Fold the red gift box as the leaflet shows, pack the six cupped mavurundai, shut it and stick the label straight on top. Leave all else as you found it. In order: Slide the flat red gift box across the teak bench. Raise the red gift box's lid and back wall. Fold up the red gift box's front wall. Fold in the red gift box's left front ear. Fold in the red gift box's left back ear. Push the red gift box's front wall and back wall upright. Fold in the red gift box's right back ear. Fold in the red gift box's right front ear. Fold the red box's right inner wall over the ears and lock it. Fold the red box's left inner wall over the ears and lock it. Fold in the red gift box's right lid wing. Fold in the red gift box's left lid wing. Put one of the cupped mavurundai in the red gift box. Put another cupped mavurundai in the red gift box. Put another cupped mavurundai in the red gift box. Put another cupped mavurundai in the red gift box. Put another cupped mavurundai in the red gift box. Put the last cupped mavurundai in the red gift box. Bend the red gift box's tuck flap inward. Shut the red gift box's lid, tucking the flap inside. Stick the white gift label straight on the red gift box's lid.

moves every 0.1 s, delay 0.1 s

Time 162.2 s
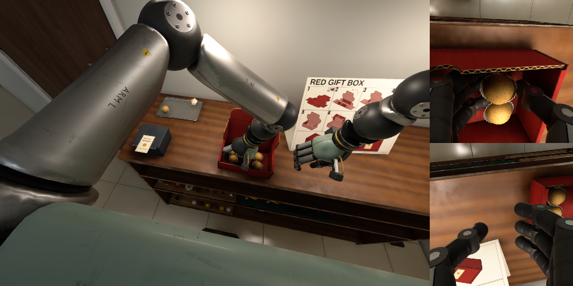C555 R577614311488599511403486519031t500475645i523524647m500524647r477524647e640531257 L520640328469595506407469520033t500524645i523483646m500472647r477481646e483525321 E511555

L498500499t500498500m500504500
L498501499t500501500m500499500r500499500
Li500499500
L499499500t500501500i500498500m500499500r500498500
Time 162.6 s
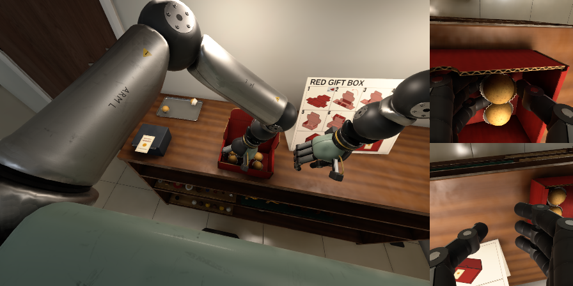C555 R577614311488599511403486519031t500475645i523524647m500524647r477524647e640531257 L520641328469595506407469520036t500525645i523483646m500471648r477481646e483526321 E511555

L499498500m500499500
L499497499t500503500i500496500m500498500r500497500
L500495499t500506499i500492500m500495499r500493500
L505486499t500505500i500491501m500497499r500493501
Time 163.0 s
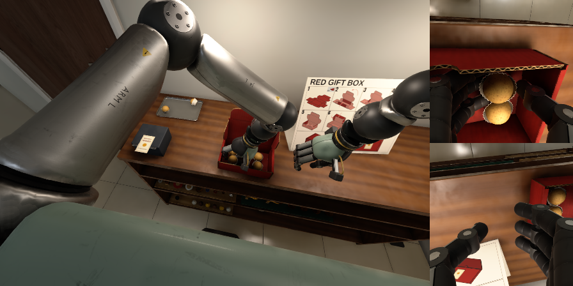C555 R577614311488599511403486519031t500475645i523524647m500524647r477524647e640531257 L520640328469595506407469520041t500527645i523479646m500469648r477477646e483525321 E511555

L510477500i500492501m500499499
L511472501m500501499r500497500
L510472502m500502500r500498500
L509471501m500503500
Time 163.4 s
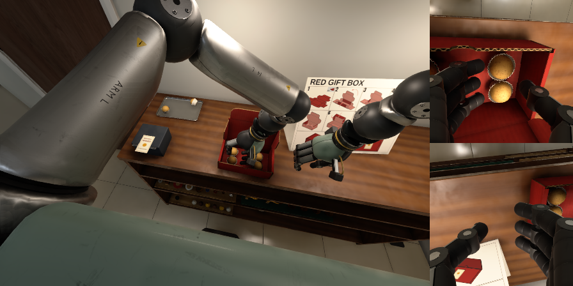C555 R577614311488599511403486519031t500475645i523524647m500524647r477524647e640531257 L524630329470595506407469520044t500530645i523472647m500468647r477472646e484521319 E511555

L503472499m500503500
L480478490e483473497
L454487482e465470503
L438492488e451477509
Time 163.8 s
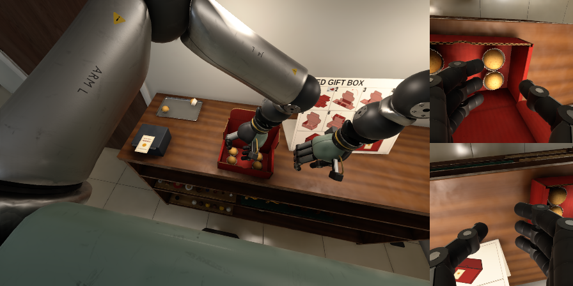C555 R576614311488599511403486519031t500475645i523524647m500524647r477524647e639531257 L520620327469595506407469521042t500530645i523471647m500470647r477471646e481512317 E511555

L434495502e446486511
L435497514499500499500e443491510
L440499523e443496508
L446501533500500497500e443503507
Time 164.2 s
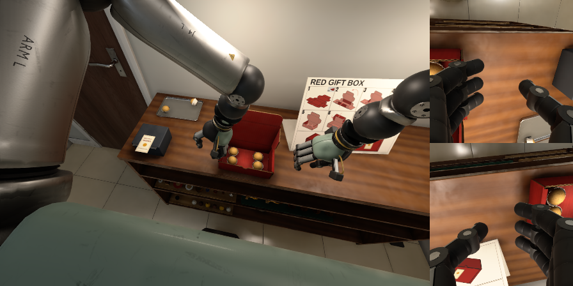C555 R577614312488599511403486519031t500475645i523524647m500524647r477524647e640531257 L490618331471596506407471521042t500530645i523471647m500471647r477471646e452504322 E511555

L452502542500500495500
L458502549501500494500
L461502555501501493500e453516501
L462503557501501492500e454525502
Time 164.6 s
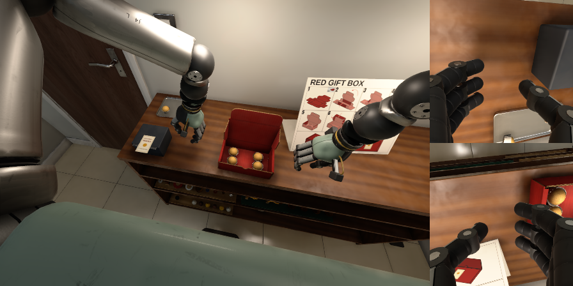C555 R577614311488599511403486519031t500475645i523524647m500524647r477524647e640531256 L473620349479597506405478521042t500530645i523471647m500471647r477471646e434506322 E511555

L462504557501500492500e459530502
L463503556501500492500e469527501
L463503556502501492500e477528502
L463504556502501492500e488525504
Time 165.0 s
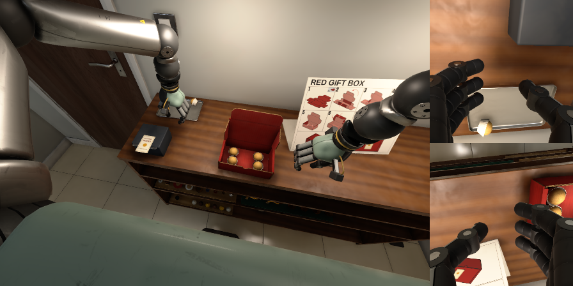C555 R577614311488599511403486519031t500475645i523524647m500524647r477524647e641531256 L457622374491599507403490521042t500530645i523471647m500471647r477471646e416517323 E511555

L464507555502501493500e498526507
L466514553502501493500e510529512
L470520548501500494500
L483512529
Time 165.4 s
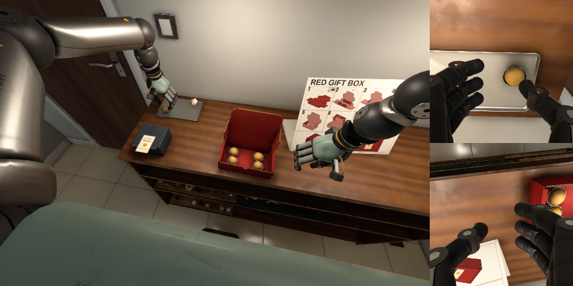C555 R577614311488599511403486519031t500475645i523524647m500524647r477524647e641531256 L441627398502600508402500522042t500530645i523471647m500471647r477471646e414529325 E511555

L496503509
hold
hold
hold
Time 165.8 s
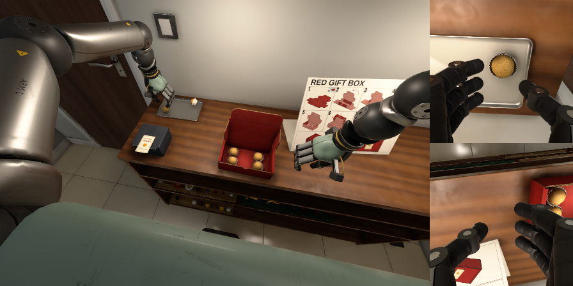C555 R577614311488599511403486519031t500475645i523524647m500524647r477524647e640531256 L438629403503600508402501522042t500530645i523471647m500471647r477471646e418533327 E511555

hold
L501500499
L502500499
hold
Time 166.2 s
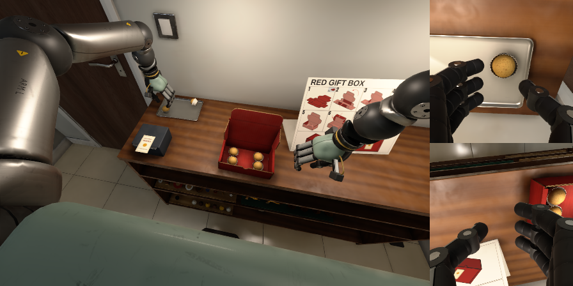C555 R577614311488599511403486519031t500475645i523524647m500524647r477524647e641531256 L439630403503600508402501522042t500530645i523471647m500471647r477471646e418533327 E511555

hold
L500499498
hold
L499506498t500502500i500498500m500498500r500498500
L497519498e501519503
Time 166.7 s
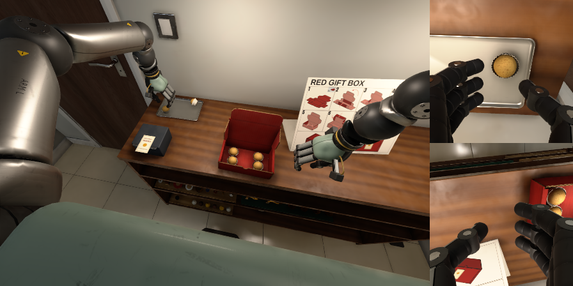C555 R577614311488599511403486519031t500475645i523524647m500524647r477524647e641531256 L439630403503600508402501522042t500530645i523471647m500471647r477471646e418533328 E511555

L496528498t500502500i500498500
L496528499
L499519499
L500508498
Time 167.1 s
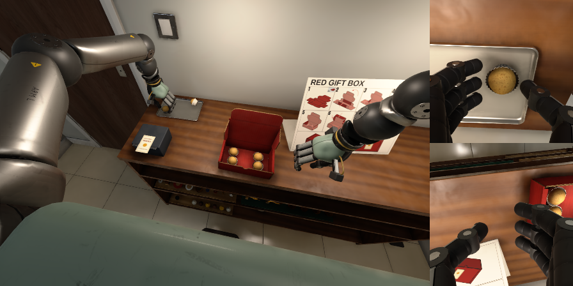C555 R577614311488599511403486519031t500475645i523524647m500524647r477524647e641531256 L438641403503600508402501522045t500532645i523470647m500469647r477470646e419542328 E511555

hold
hold
L500499499
Lt500498500i500502500m500501500r500501500
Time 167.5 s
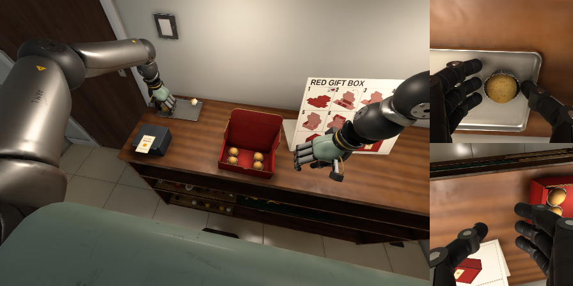C555 R577614311488599511403486519031t500475645i523524647m500524647r477524647e641531256 L438642403503600508402501522045t500532645i523469647m500469647r477470646e418542329 E511555

Lt500495500i500505500m500505500r500505500
Lt500491500i500508500m500508500r500508500
Lm500511500r500510500
Lt500499500i500505500m500501500r500505500
Li500505500m500500499r500505500
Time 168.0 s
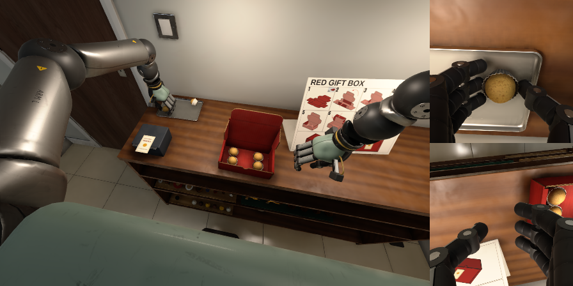C555 R577614311488599511403486519031t500475645i523524647m500524647r477524647e641531256 L438642403503600508402501522036t500527645i523476647m500473647r477476647e419542329 E511555

Lt500495499i500501500m500503499r500499500
Lt500491498i500502499m500506499r500501499
L500498498t500489497i500502499m500507499r500502499
L500492498m500508498
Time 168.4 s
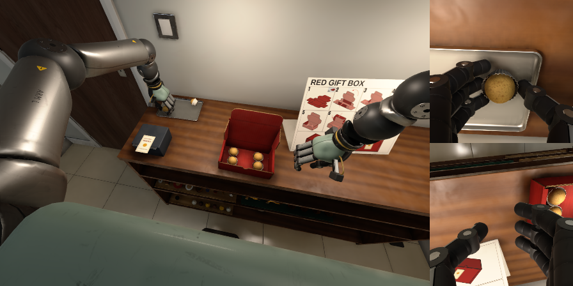C555 R577614311488599511403486519031t500475645i523524647m500524647r477524647e641531256 L438642403503600508402501522036t500526645i523479647m500472647r477479646e419542329 E511555

L500484499m500510498
L500473498i500502500m500511498r500503500
L499467498
L499475498
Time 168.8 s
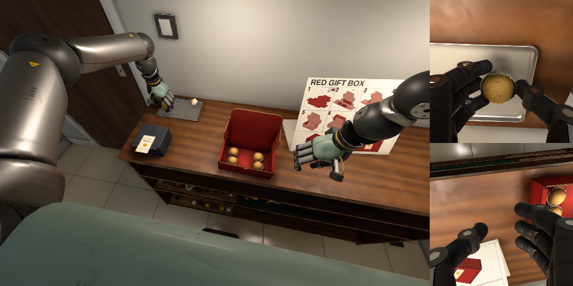C555 R577614311488599511403486519031t500475645i523524647m500524647r477524647e641531256 L438636403503600509402501522035t500524645i523481646m500472647r477480646e417539328 E511555

L500491498
Lt500495499i500499500m500509498r500501499
hold
hold
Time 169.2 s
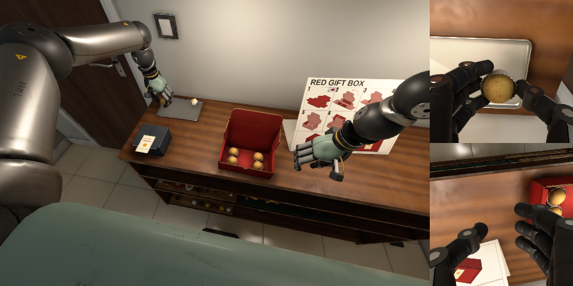C555 R577614311488599511403486519031t500475645i523524647m500524647r477524647e641531256 L438630403503600509402501522035t500524645i523482646m500472647r477480646e417535327 E511555

Li500499500
L500498498
L499497497
hold
